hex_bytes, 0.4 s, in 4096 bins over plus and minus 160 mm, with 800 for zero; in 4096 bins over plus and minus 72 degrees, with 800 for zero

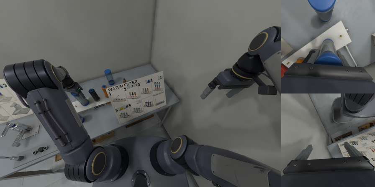R 336 338 239, 0 100 0, -100 0 -7, 110. L -459 581 402, 0 100 0, -97 0 25, 57. Base. Camera 720, 0 80 59, 100 0 0

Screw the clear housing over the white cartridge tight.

8008008008008008000007FF8018047F27F7CF787E800800800
